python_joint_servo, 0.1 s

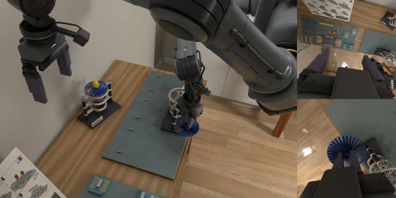R joints 77 8 -115 115 -70 -23 129, 259 -17 189, 1 1 -100, 92 -40 0, 20. L joints 143 30 -145 75 -84 47 115, 540 374 625, 0 0 -100, 0 -100 0, 94. Torso joints 775. Base. Camera 180 779 1042, 22 -70 -68, -95 -32 3
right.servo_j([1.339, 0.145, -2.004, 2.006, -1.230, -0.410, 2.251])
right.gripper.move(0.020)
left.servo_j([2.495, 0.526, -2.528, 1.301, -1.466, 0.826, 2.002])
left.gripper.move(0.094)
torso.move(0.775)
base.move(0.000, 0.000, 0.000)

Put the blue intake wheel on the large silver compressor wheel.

right.servo_j([1.422, 0.269, -2.011, 2.164, -1.239, -0.383, 2.280])
right.gripper.move(0.000)
left.servo_j([2.493, 0.528, -2.527, 1.304, -1.464, 0.823, 2.005])
torso.move(0.776)
